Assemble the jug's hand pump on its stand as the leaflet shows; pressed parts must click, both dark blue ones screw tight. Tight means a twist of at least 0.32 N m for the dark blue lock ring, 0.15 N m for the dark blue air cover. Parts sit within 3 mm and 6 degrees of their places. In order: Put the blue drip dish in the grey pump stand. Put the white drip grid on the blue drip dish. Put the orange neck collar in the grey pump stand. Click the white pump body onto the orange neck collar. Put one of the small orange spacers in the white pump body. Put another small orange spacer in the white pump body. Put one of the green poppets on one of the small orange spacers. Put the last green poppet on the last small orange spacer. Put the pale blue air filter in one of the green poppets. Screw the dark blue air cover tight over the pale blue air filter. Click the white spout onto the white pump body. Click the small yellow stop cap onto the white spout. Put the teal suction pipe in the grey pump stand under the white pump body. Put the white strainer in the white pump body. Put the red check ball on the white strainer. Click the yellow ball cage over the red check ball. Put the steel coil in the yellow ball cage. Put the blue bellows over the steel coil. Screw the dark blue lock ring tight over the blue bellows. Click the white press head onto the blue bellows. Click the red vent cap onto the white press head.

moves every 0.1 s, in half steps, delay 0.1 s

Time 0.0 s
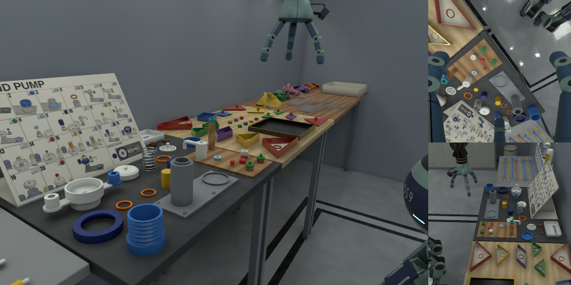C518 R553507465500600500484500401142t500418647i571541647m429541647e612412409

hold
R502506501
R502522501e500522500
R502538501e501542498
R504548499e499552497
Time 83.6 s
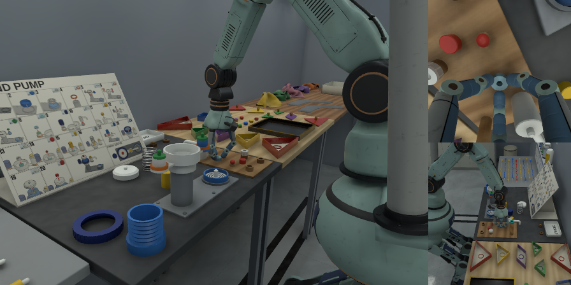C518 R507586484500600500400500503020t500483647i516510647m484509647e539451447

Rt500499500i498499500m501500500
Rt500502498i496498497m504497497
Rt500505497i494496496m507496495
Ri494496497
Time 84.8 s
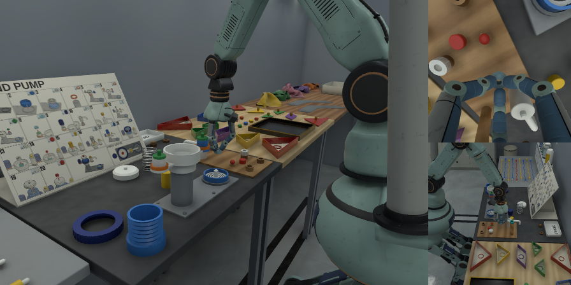C518 R506577482500600500400500503011t500486646i512507646m489507645e543446442

R474418432500484500500t500506497i493495496m507496496
R469434416498484499500t500507497i492495496m508495496
R465450407498482499500i492495495
R461458401498482499500
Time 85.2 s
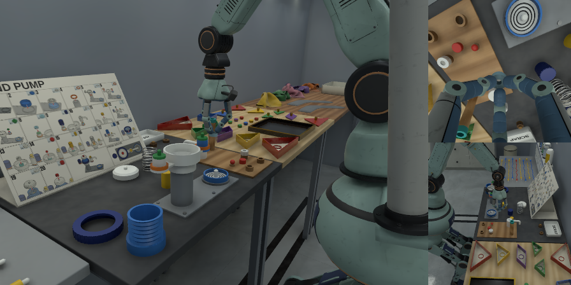C518 R501559468500600501400500492011t500486646i512507646m489507645e551436429

R460464398498482499500
R460464396498482499500m509495495
R462464397498484499500
R462464399499484502500
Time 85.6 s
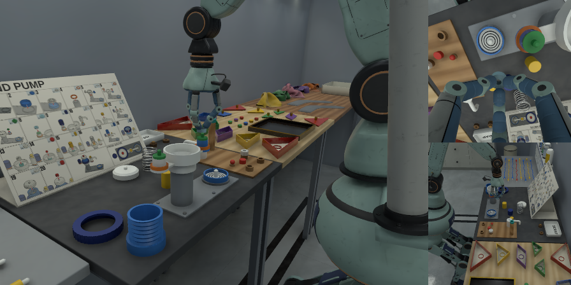C518 R492551446500600501402501478011t500486646i511507645m488506646e555432420

R460466398497482501500
R460464396498482499500
R460466398498482499500
R458470396498482499500
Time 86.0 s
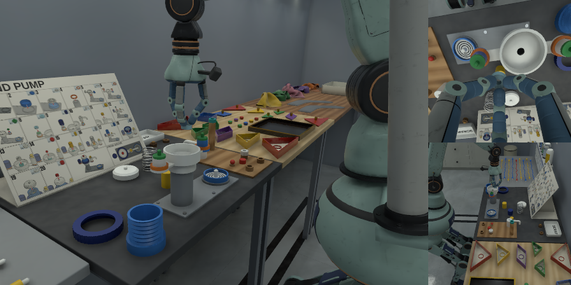C518 R484542423500600501406501465011t500486646i511507645m488506646e556431414

R460482398497486501500
R465502408497490501500
R474522432498494499500
R485534468
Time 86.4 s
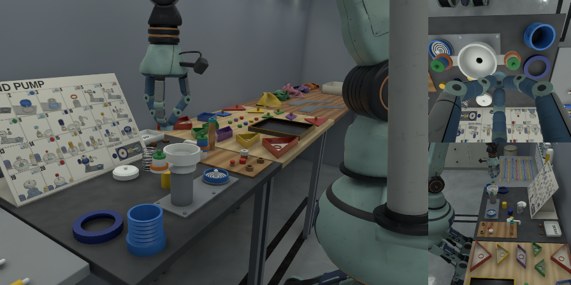C518 R476538401500600501411500455011t500486646i511507645m488506646e551433410

R496530492
R500516500
hold
hold
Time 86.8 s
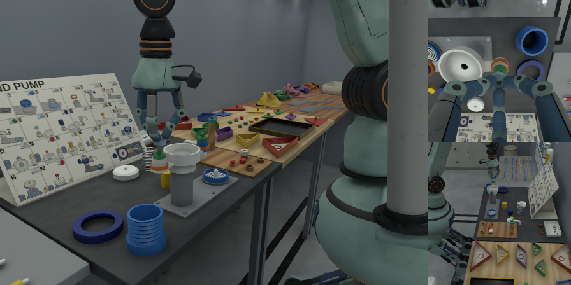C518 R474544397500600500411501455011t500486646i511507645m488506646e546434409

hold
R496508499505498497500
R494518498508498494500
R495520496506500496500
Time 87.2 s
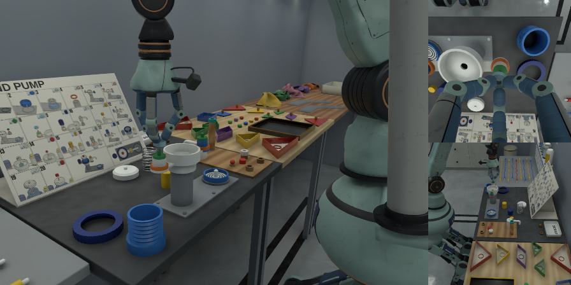C518 R474545397502600503411503454011t500486646i511507645m488506646e545435408

R498516499
R502516501
R502516501
R498510499
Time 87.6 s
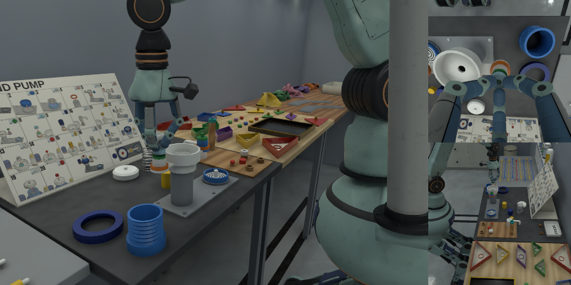C518 R474549397503600504411505454011t500486646i511507645m488506646e542437408

hold
hold
hold
Rt500505497i494496497m507497496
Rt500496499i503501499m498502499
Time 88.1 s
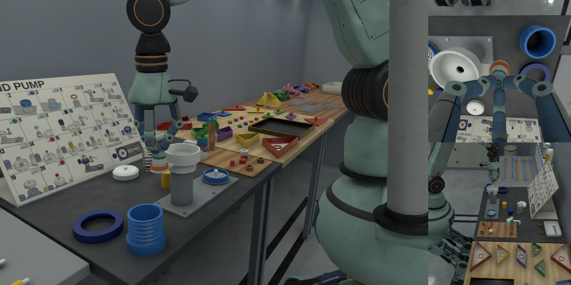C518 R473550397503600504411505454011t500486646i511507645m488506646e541437407

Rt500486500i513506501m488508501
Rt500482501i516509502m484510502
hold
hold
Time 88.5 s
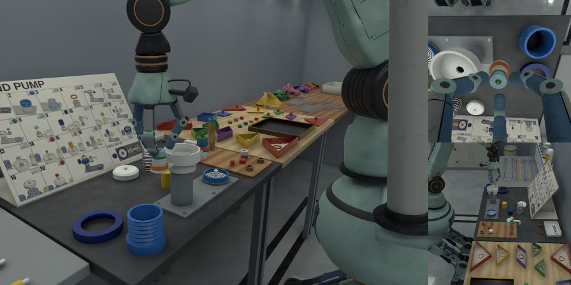C518 R473550397503600504411505454039t500471646i523513646m477513647e541437407

hold
hold
R501492503
R500476506
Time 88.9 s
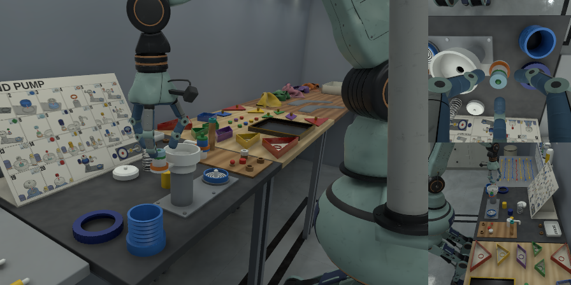C518 R473550397503600504411505454048t500468647i528516647m473516647e541437407

R501472530500492500500
R500484563498480499500
R499498592496464499500
R499510607498448499500
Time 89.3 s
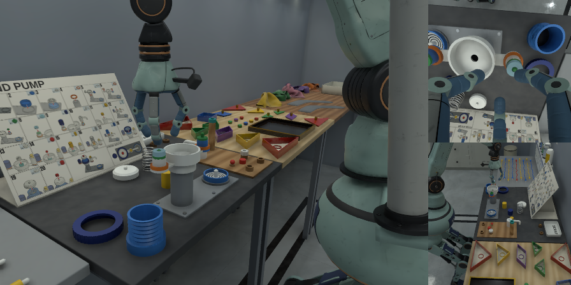C518 R474546406503600503417504445048t500468647i528516647m473516647e544436410

R501518612498440499500
R501522612498438499500
R501526614498436499500
R501528614498436499500
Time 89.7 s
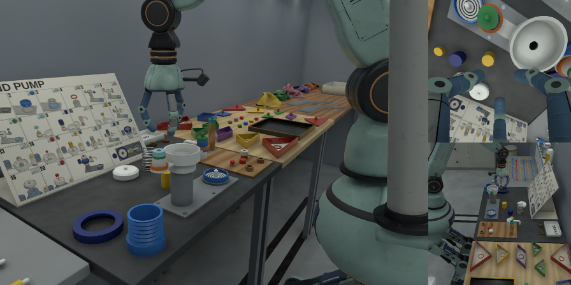C518 R473549431502600502450502414048t500468647i528516647m473516647e543437417

R500538608499438502500
R502554597499438502500
R501570580499440502500
R498584556499448502500
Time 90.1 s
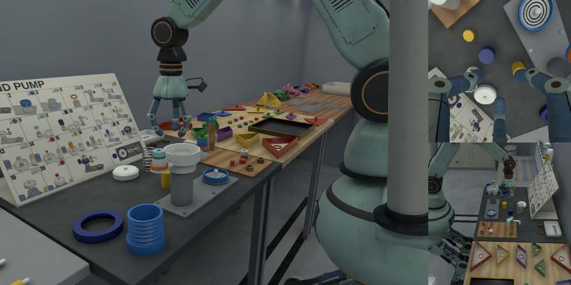C518 R474559454501600500495500400048t500468647i528516647m473516647e538442426

R500578534500464500500
R500560513502482501500
R501536503
R500514500
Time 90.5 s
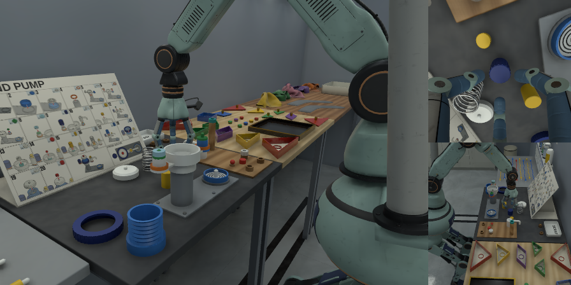C518 R474574460500600500517500402048t500468647i528516647m473516647e530450433

R500502500
hold
hold
R501518498
R501538498
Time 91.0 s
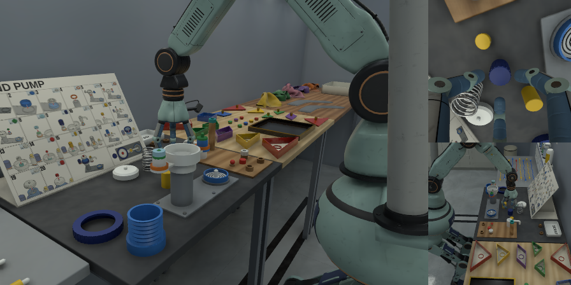C518 R474576460500600501517501401048t500468647i528516647m473516647e529451433

R499544497
R500538500
R500522500
R500508500
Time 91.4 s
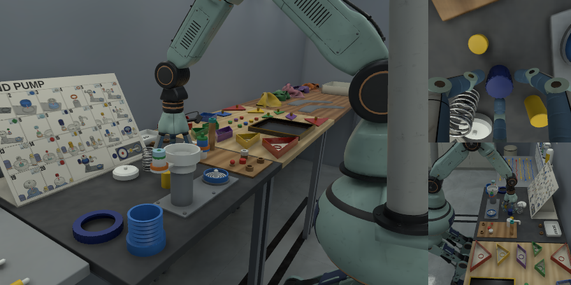C518 R474584460500600500517500401048t500468647i528516647m473516647e525455435

hold
hold
Rt500505500i495497500m505497500
R500502500
Rt500505500i495497500m505497500
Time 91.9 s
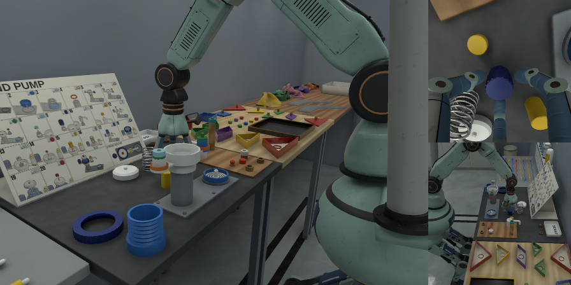C518 R474585460500600500517500401041t500472647i524514647m476514647e525456435

Rt500505500i495497500m505497500
Rt500505500i495497500m505497500
R500498500t500501500i497498500m503498500
R500486500t500516493i479488488m522487488
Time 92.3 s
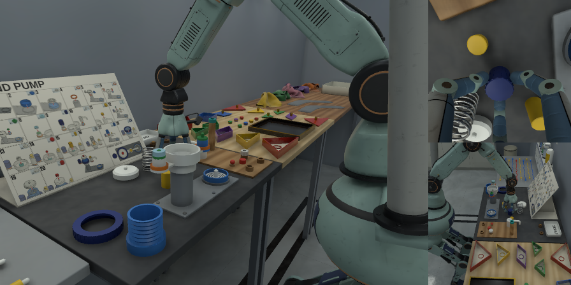C518 R474585460500600500517500401034t500475647i522513648m479513648e525456435

R500470500500498500500t500532481i462478469m539477468
R501448496500490500500t500542470i453473451m547473450
R501426490498480499500i455474453m546474451
R500410475498464499500t500540471i455474454m546474452
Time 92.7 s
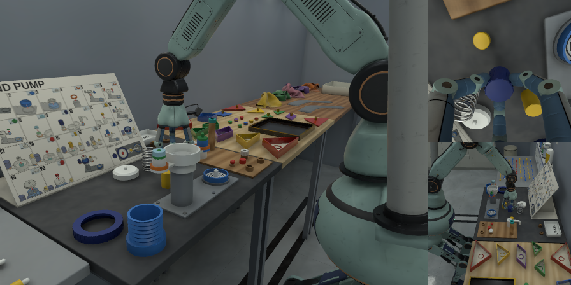C518 R474574459500600500525500403029t500477645i519512646m481511646e530450433

R499404458500450500500t500539472i455473454
R500414435500444500500
R502428418501444498500
R501444408499444497500
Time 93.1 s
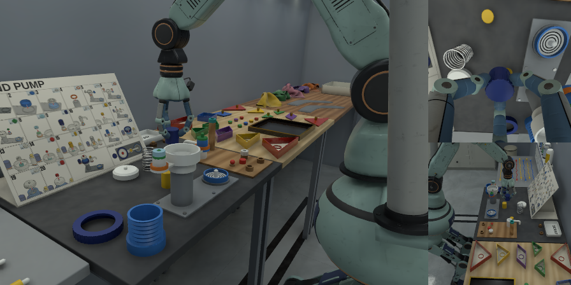C518 R474556448500600501557501418029t500478645i519512646m481512646e538442426

R500456399498444499500
R499462394498444499500
R501466393498444499500
R501466395498444499500
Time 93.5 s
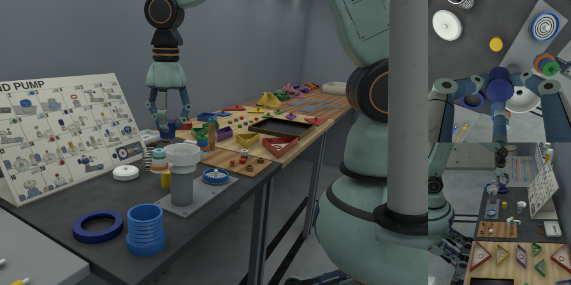C518 R474546425500600501586500449029t500478645i519512646m481512646e545436417

R501468395498446499500
R500474399498454499500
R500486410498466499500
R500504441498482499500
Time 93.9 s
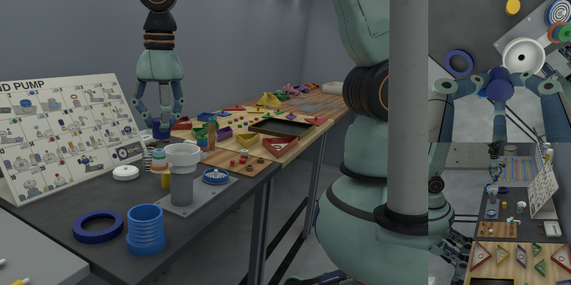C518 R474540403500600501599500485029t500478645i519512646m481512646e549433411

R501520473
R499518491
hold
hold
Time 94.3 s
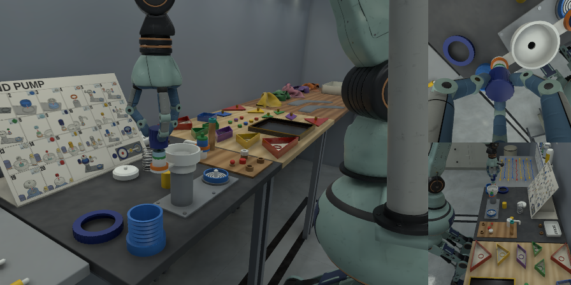C518 R474543397500600500599500490029t500478645i519512646m481512646e547434409

hold
R500508500498500499500
R500516500
R500518500498500499500
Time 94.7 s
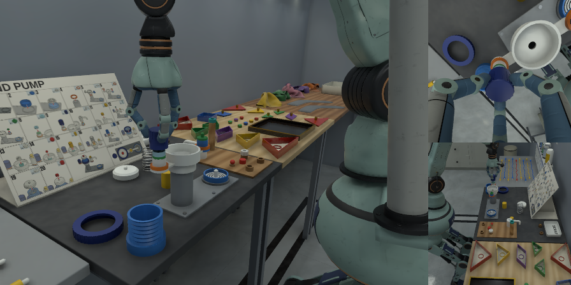C518 R474544397501600499599499490029t500478645i519512646m481512646e547434409

R500516500
R500516500
R500516500
R500516500
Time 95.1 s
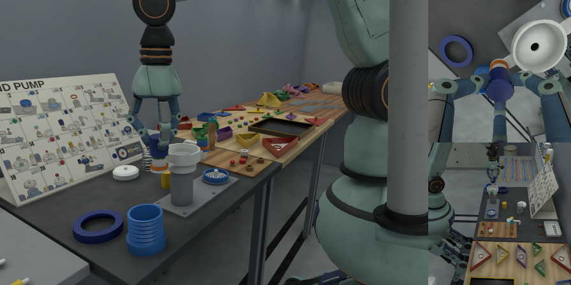C518 R474548397501600499599499490029t500478645i519512646m481512646e545435409

R500512500
R500506500
R500502500
hold
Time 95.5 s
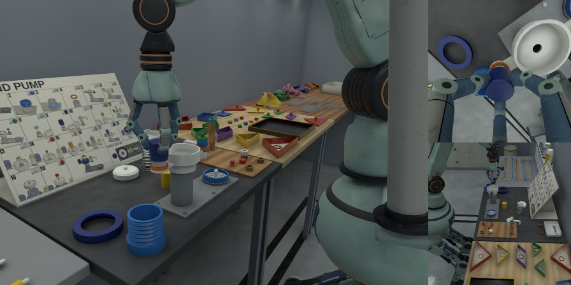C518 R474550397501600499599499490029t500478645i519512646m481512646e543436409

hold
R500506500
R500512500
R500514500
R500512500500508500500
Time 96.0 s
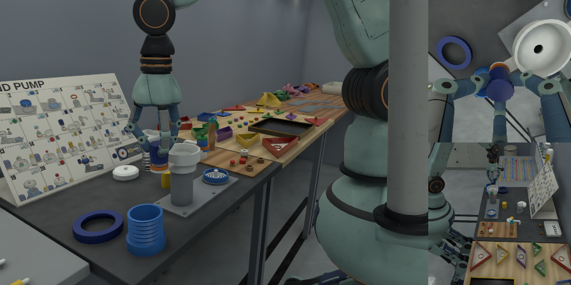C518 R474552397501600499599499490029t500478645i519512646m481512646e543436409

R500506500500546500500
R500506500501586498500
R501506498501606498500
R501506498503608499500
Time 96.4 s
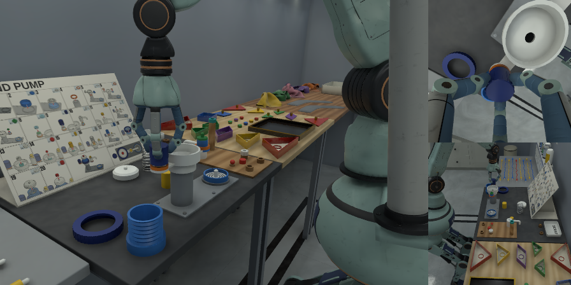C518 R474552397501600499586499448029t500478645i520512646m481512646e542437409

R500506500503610499500
R500506500501610498500
R501506498501608498500
R501506498501610498500
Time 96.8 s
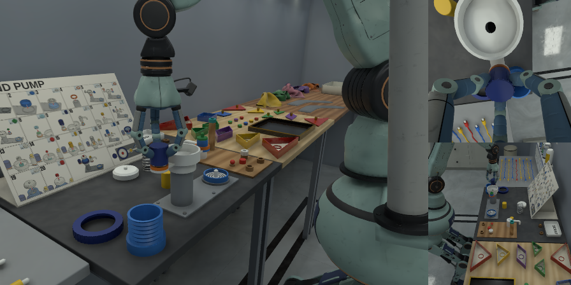C518 R474552397500600499520499402029t500478645i520512646m481512646e542437409

R501506498501608498500
R501506498501610498500
R501506498501608498500
R501506498501608498500
